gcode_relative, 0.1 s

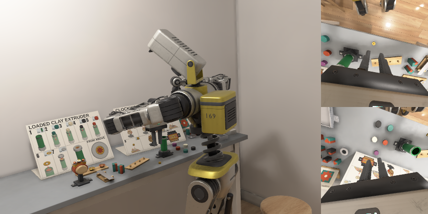R 340 -331 195, 0 1 -100, -14 99 1, 19. L 305 -38 120, 0 0 -100, 35 94 0, 25. Base. Camera -629 1310 645, 54 -82 -20, -84 -54 -8

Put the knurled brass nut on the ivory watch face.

T2 G91 G1 X-0.2 Y-0.5 Z-15.1 A-0.1 B-0.1 C2.4 S24.8
